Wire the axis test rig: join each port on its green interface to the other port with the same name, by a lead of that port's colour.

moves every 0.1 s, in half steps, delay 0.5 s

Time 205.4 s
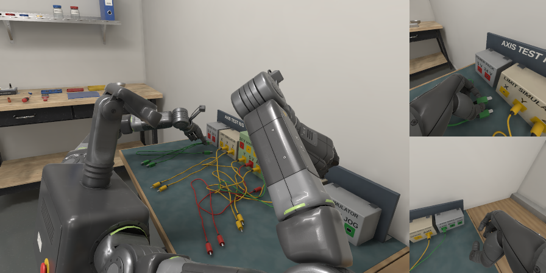C521 R558565379514588546596500471014t517526606i517567608m506544574r490541566l478539560e537567300 L504617546558581506519494402003t516466624i516441625m506456563r490458556l478459551e403589509

L556504374430484476500t503478491i504522490
L555508376431486475500t503477491i505523490
L557510377435486473500
L558516376441486472500e526544500
L560520382450488474500e531542496
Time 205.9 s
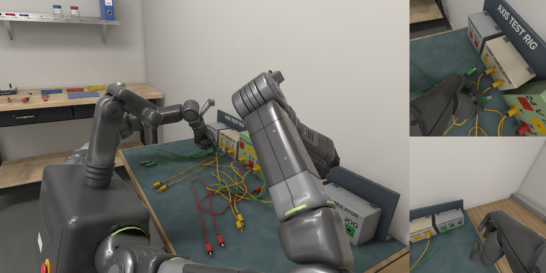C521 R559565379514588546596500470014t517526606i517567608m506544574r490541566l478539560e537567300 L517615519566571477525450417003t517465624i516441626m506455562r490457555l478458551e415587508

L564528408459490478500t501476490i505524489e539544492
L572534449469492481500e547546488
L567536491480496487500e545540487
L555530514
L535516517t501479492i504521491
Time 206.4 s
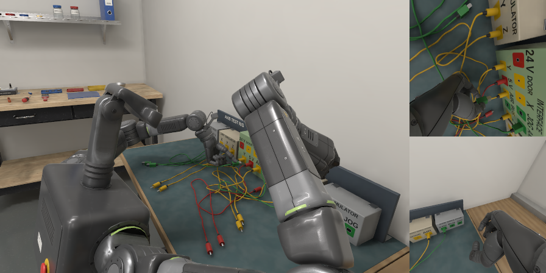C521 R559565379514588546596500470014t517526606i517567608m506544574r490541566l478539560e537567300 L533616485583532455517408465002t517465624i516441625m506455562r490457555l478458551e423596508

Lt500482494i503518493
L502500504t501479492i504521491
Lt501477491i504523490
Lt501483494i502516494
Lt502481494i501519493
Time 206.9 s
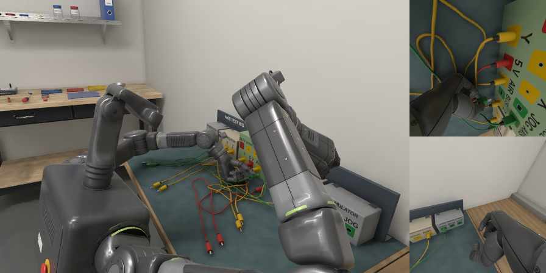C521 R559565379514588546596500470014t517526606i517567608m506544574r490541566l478539560e537567300 L549623474588510454506401489002t517465624i516441625m506455562r490457555l478458551e433605505

Lt503479492i503521491
Lt503476491i504523490
Lt504475490i505525489
hold
Lt503478492i502522491
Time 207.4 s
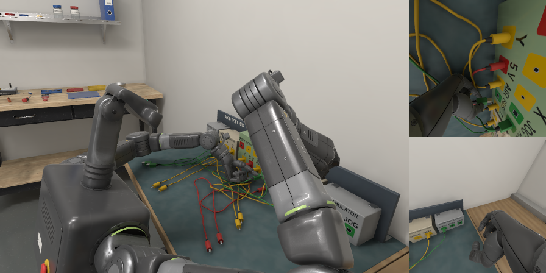C521 R559565379514588546596500471014t517526606i517567608m506544574r490541566l478539560e537567300 L551624475588510454506401489002t514465624i516441625m506455562r490457555l478458551e434605505

Lt503481493i503519493
Lt503478492i504521491
Lt503485495i503515494
Lt502488497i502513496
hold
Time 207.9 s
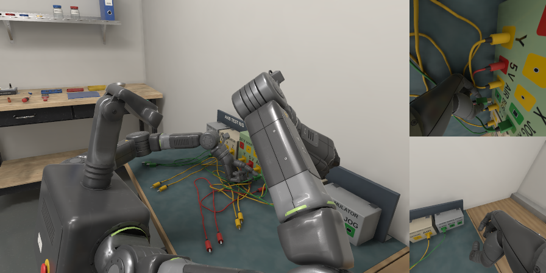C521 R559565379514588546596500470014t517526606i517567608m506544574r490541566l478539560e537567300 L551624475588511454506401489002t514465624i516442625m506455562r490457555l478458551e434605505

Lt502487496
R499498502
R508498519500498500500 Lt502486496
R520498543500496500500
R538498575503490500500
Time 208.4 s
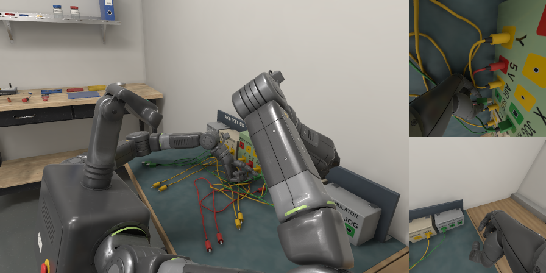C521 R559565379514588546596500470014t517526606i517567608m506544574r490541566l478539560e537567300 L551624475588511454506401489002t514465624i517441626m506455562r490457555l478458551e434605505

R550498599504486498500
R559498614504482498500e521480567
R561498618505482496500e521482574 Lt503484495i503516494
R557496610507484498500e518486572 Lt503482494i503518493
R550498596506486499500e516492571
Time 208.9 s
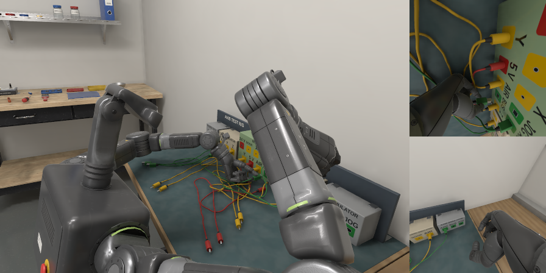C521 R561565382513588546596500472014t517526606i517567608m506544574r490541566l478539560e538566302 L551624475588511454506401489003t514466625i516441626m506455562r490457555l478458551e434605505

R538496575504490498500 Lt503486495i502514495
R528496555502494497500 Lt503483494i503516494
R516496532 Lt503480493i503519493
Lt503478492i503521491
Lt503480493i502519492
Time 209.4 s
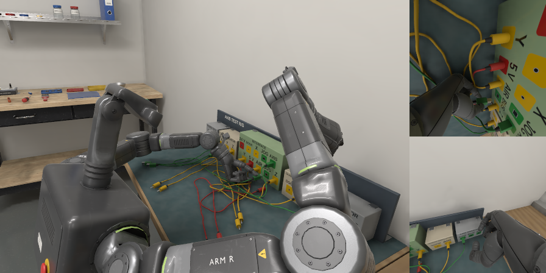C521 R575565408507586550599500485014t517526606i517567608m506544574r490541566l478539560e543562318 L551624475588511454506401489003t514466625i516441626m506455562r490457555l478458551e434605505

Lt503478492i502521491
Lt504479493
Lt503486496i502514496
Lt503487496i502513496
hold
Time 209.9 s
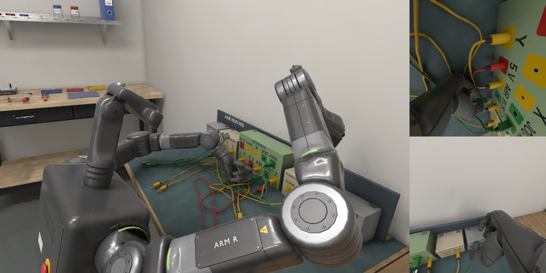C521 R581565420505586551599500490014t517526606i517567608m506544574r490541566l478539560e545561328 L551624475588511454506401489002t514465625i517441626m506455562r490457555l478458551e434605505

Lt503486496
hold
hold
hold
hold
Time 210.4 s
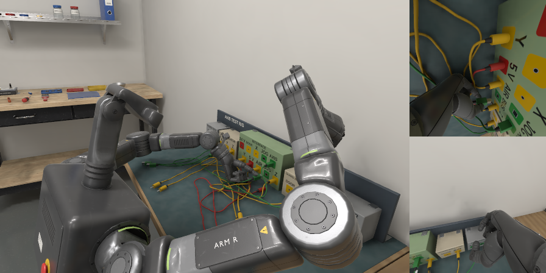C521 R581565420506585552599500490014t517526606i517567608m506544574r490541566l478539560e545561328 L551624475588511454506401489003t513466625i516441626m506455562r490457555l478458551e434605505

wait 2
L505498504495494504500
L512498507491488508500
L517496508487486513500
L517496508489488511500t503485496i503515495
L512496507492492507500t503486496i503514495
L510498507t503483495i503516494
L508498506t503481494i502519493
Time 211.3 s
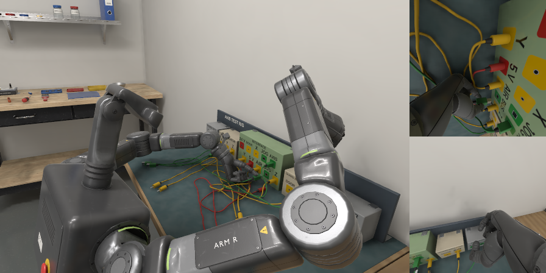C521 R581565420506585552599500490014t517526606i517567608m506544574r490541566l478539560e545561328 L552624476589511456508401491003t513466625i516441626m506455562r490457555l478458551e435605504

L509498505t503479492i502521491
L506498502t504476491i504523490
Lt505474490i505526489
Lt505473489i505527488
hold
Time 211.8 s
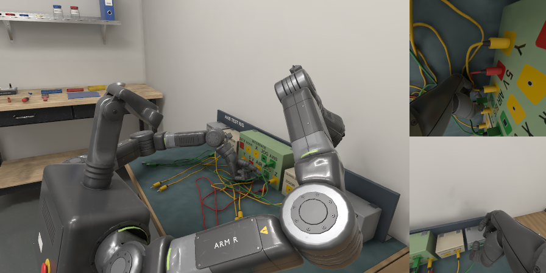C521 R581565420506585552599500490014t517526606i517567608m506544574r490541566l478539560e545561328 L555624477591515462515401498003t514466625i517441626m506455562r490457555l478458551e439604503

hold
hold
hold
L494498498
L486498492
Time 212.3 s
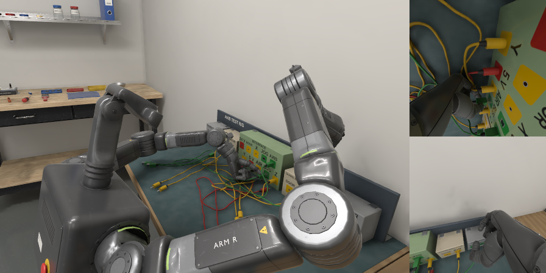C521 R581565420506585552599500490014t517526606i517567608m506544574r490541566l478539560e545561328 L556624478591515462515401498002t513465625i516441626m506455562r490457555l478458551e440604502

L480498490
L479498489t504477491i503524490
R496496499 L485498493t504484495i502517494
Lt503487496i501514495
L497498498
hold
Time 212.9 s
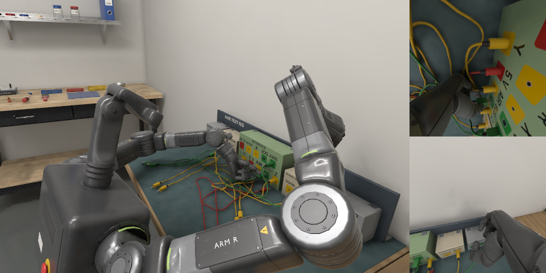C521 R581565420506585552599500490014t517526606i517567608m506544574r490541566l478539560e545561328 L555624477591515462515401498002t513465625i517441626m506455562r490457555l478458551e439604503

hold
hold
hold
L506496502495502506500
L512494507491504511500
